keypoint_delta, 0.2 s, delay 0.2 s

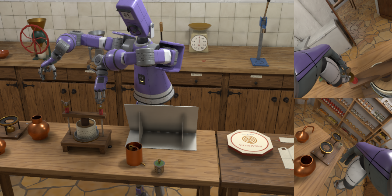R -621 795 1959, -1 100 2, -100 -1 3, 54, tips 15 12 124, 24 81 126, 6 81 125, -10 40 66. L -278 836 1704, 1 100 -1, 3 1 100, 11, tips 15 -30 124, 24 -56 125, 7 -58 125, -10 -44 56. Base. Camera 1959, -1 43 90, 100 2 0

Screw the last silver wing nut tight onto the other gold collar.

R500500500505501500496501500t500500500i500500500m500500500r500500500 L501510500497500489498500511t503479493i498508497m499511495r500501500 B500500500
